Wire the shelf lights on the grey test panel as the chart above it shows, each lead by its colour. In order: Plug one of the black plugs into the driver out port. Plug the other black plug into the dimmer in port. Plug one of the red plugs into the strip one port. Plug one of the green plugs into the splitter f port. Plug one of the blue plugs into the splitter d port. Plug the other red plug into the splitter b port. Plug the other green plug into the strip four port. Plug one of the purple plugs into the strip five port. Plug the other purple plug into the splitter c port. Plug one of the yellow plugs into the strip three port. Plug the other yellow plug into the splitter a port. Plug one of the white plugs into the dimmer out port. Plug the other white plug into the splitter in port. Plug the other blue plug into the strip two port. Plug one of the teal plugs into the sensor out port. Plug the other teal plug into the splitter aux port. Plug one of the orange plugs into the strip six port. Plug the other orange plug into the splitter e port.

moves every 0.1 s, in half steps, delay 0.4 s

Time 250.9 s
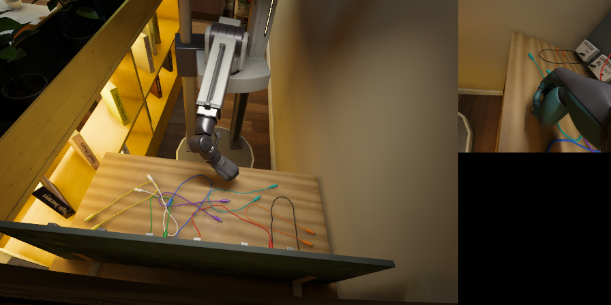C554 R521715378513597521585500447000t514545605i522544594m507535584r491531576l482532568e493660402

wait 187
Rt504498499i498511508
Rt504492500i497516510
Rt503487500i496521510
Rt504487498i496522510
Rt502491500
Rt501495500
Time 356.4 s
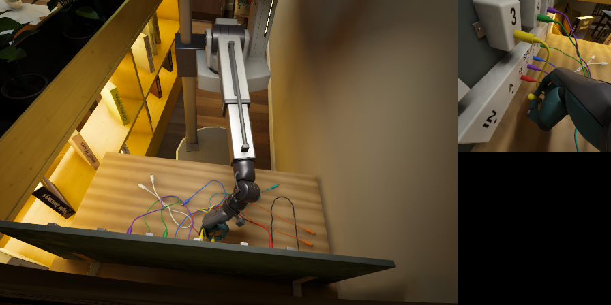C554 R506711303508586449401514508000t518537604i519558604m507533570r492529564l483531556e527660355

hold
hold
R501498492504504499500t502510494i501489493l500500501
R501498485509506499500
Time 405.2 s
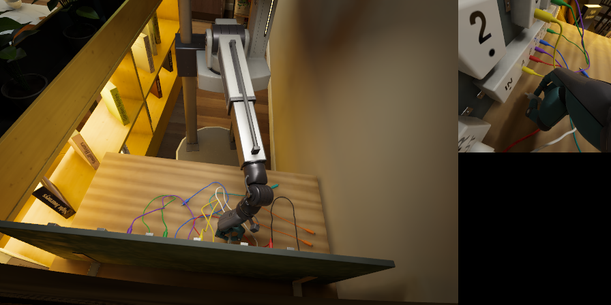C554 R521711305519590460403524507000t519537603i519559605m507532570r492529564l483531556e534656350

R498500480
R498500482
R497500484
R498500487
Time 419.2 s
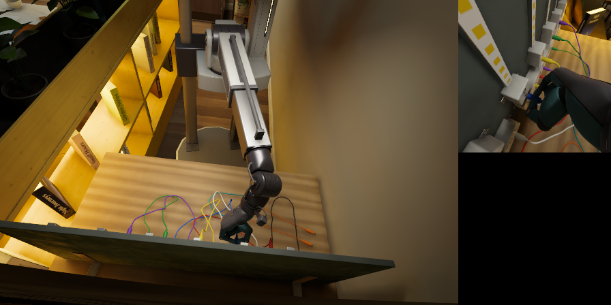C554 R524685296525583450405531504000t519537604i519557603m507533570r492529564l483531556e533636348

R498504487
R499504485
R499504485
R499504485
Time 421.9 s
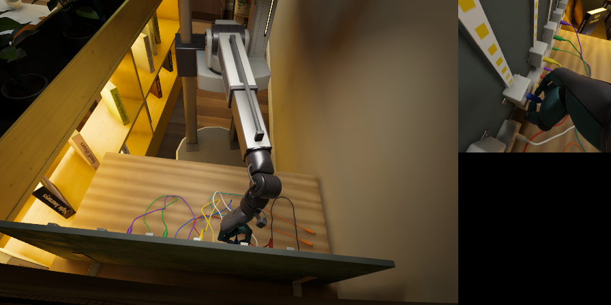C554 R523685295525583450405531504002t518531605i518563604m507533571r493529565l483531557e533636347

R498492506500498500500t500501500r499501504l500501506
R496484513500496500500m499501503l500501502
R500472525501486503500m499501503l500501502
R508466539501474504500m500501503
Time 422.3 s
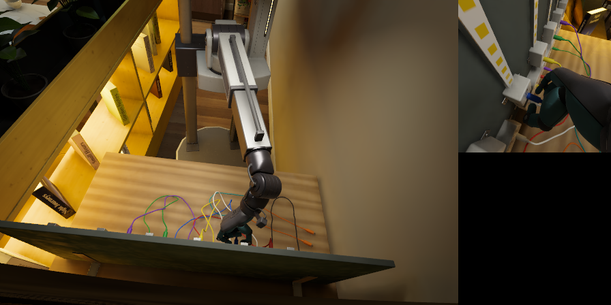C554 R523685295525583450405531504008t518528604i518567605m507534581r492530574l482531566e533636347

R519468549500462506500m500501503
R528472554500452506500
R534478556498446506500
R535482554497444508500
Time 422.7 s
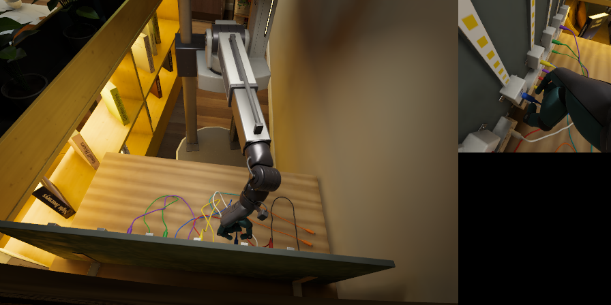C554 R524681299528583452405530496008t518528604i518567605m506535584r491531578l482532569e532633350

R535484552497442508500
R536486550496442507500
R535490552494444504500
R537492553494444504500
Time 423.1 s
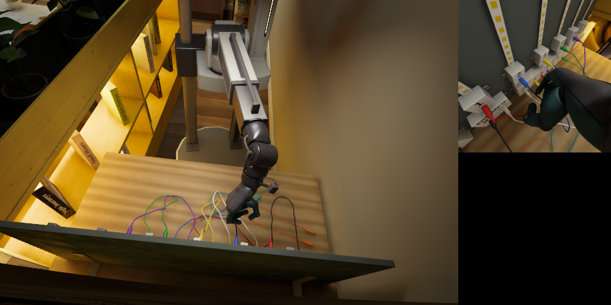C554 R531675312539585464411525462008t518529604i518567605m506536586r491531578l482532570e531628366

R538494551494444504500
R538498551494444504500
R536504550495444503500
R535512552495446503500
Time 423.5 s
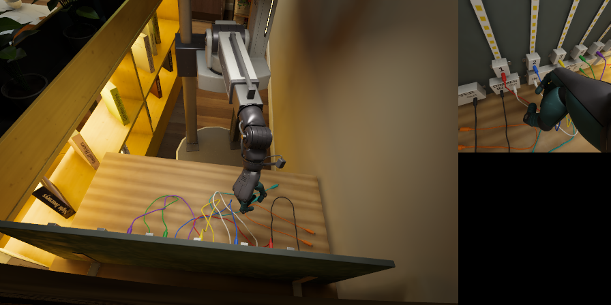C554 R540672324547586479434518427008t518529604i518567605m506536586r491531578l482532570e528627380

R535524552494446500500
R535536552494446500500
R533550551494450500500
R531566553494452500500
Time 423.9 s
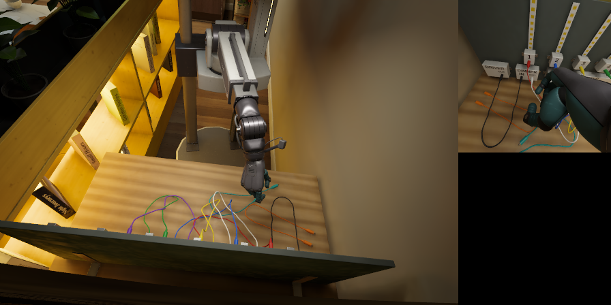C554 R548672336549587495470512405008t518529604i518567605m506536586r491531578l482532570e525627390

R527578551494456498500
R526586547496460499500
R524588542496466499500
R521584537497472497500
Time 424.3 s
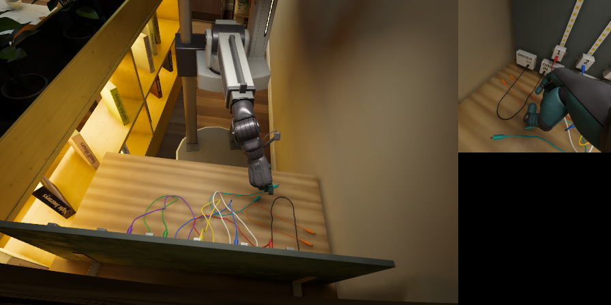C554 R556681349546588509508505400008t518529604i518567605m506536586r491531578l482532570e523634396

R518572529499480497500
R516558522500488500500
R512538515500492500500
R508522507
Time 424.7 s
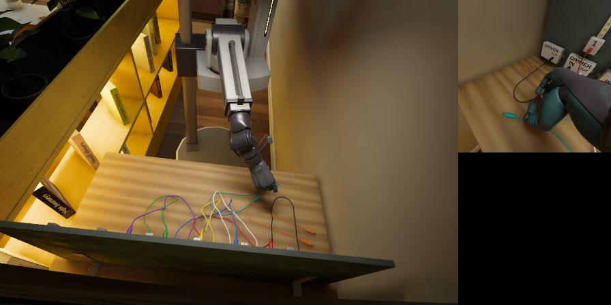C554 R562700359544588517535501407008t518529604i518567605m506536586r491531578l482532570e523649399

R502510501
hold
R499500497
hold
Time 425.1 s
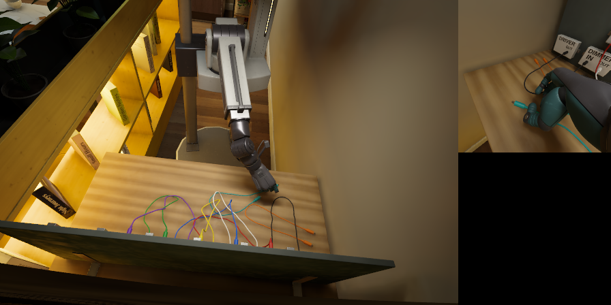C554 R565710364543588520543500410008t518529604i518567605m506536586r491531578l482532570e524660400

R501504498
R510516501
R521530505
R525540508
R525542508
R518538508
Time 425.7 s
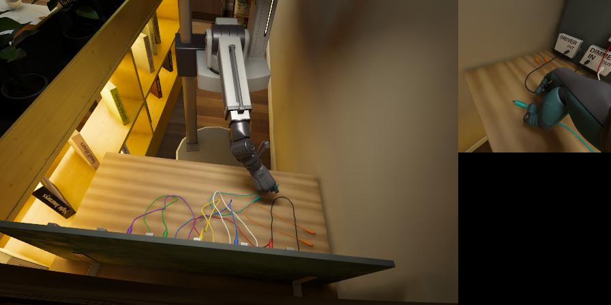C554 R566712364543588521544500410008t518529604i518567605m506536586r491531578l482532570e525661400

R513530504
R508522503
R500516500
R498510499
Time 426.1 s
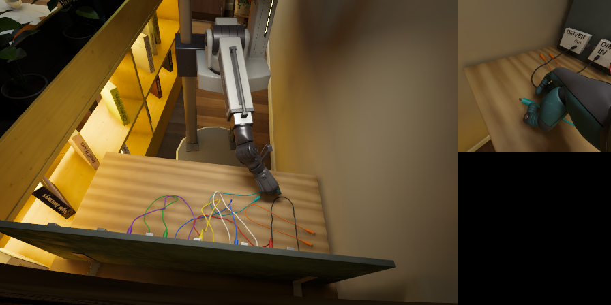C554 R571720366543588521544500410008t518529604i518567605m506536586r491531578l482532570e529668401

hold
hold
Rt500503500i500498501
Rt499505500i500496500
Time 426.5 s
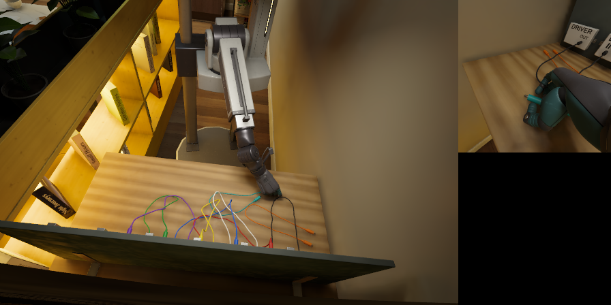C554 R573724367543588520544500410007t518529604i518567604m506536586r491531578l482532570e531672402

hold
R498506499i500496500
Ri500496500
hold
Rt499502501i500496500
Rt499503501i501496500
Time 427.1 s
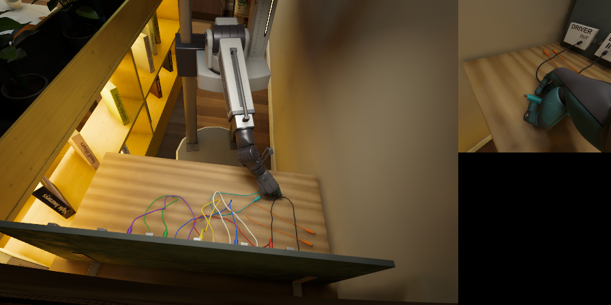C554 R573725367543588520544500410003t518532603i518564604m506536586r491531578l482532570e531672402

hold
Rt499502499i500498499
Rt500509496i502492495m500499497r500499497l501500498
Rt501515491i503486490m500498496r501499496l502499496
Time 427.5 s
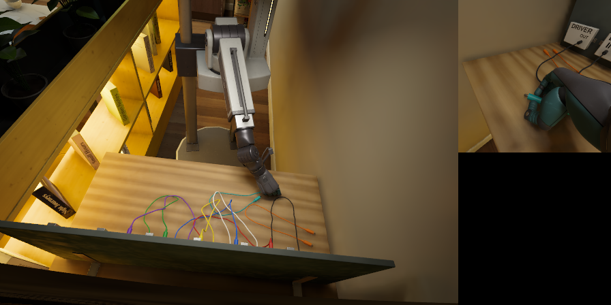C554 R573725367543588520544500410000t519533603i519560604m506536586r491531578l482532570e531672402

R499500497t501517491i503484489m500498496
R499490497t501517490m500498496r500499496l502500496
R499472497t500516491i503486491m500498496r500499496l502500496
R498450499t500511494i502491495m500499496r500499496
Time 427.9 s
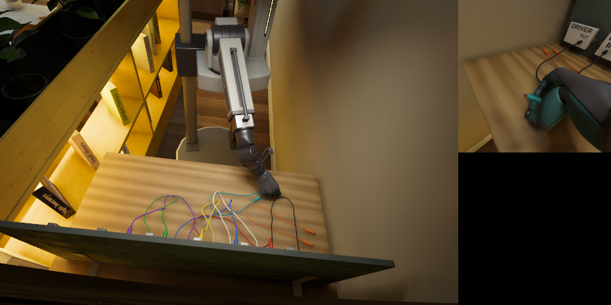C554 R573725367543588521544500410000t519535603i519558603m506536586r491531578l482532570e531672402

R496430499502498494500t500508495i501494497m500499496r500499496l501499496
R492416497506498487500m501499496r500499496l500499496
R489410494511496480500t502510493i498492495m501499496r500499496
R487408494515494473500t502512492i501490493m500499496r500499496l500500498
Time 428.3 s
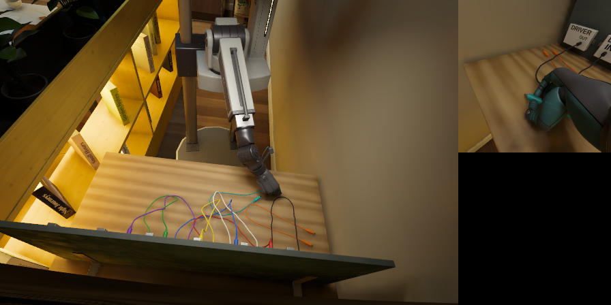C554 R573722367542588521544500410000t518536604i520556602m506533581r492530573l483531564e531670402

R485406493516494472500t502513491i502488492m500500496r500500496
R485406493516494472500t502515490i503487491l500501499
R485406493516494472500t502516489i503486490m500500497r500500497l500501499
R485404493516494472500t502517488i502485489m500501498r500500497
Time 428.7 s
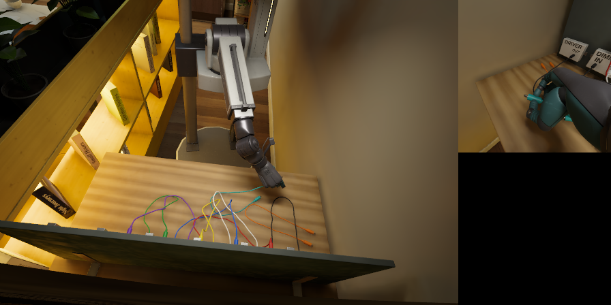C554 R572707367547585524545500411000t517536605i520557603m507532576r492528570l484530560e527657401

R483404494512496477500i503485490
R480404496507496485500r500501498
R480404496504498493500
R480404496
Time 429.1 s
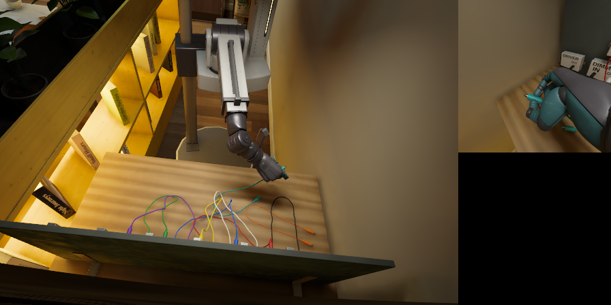C554 R569683366563569536549500413000t518536605i520557603m507532572r492528566l483531557e519647395

R480406497501500496500
R480406497
R480404496504500495500
R482402496504502493500
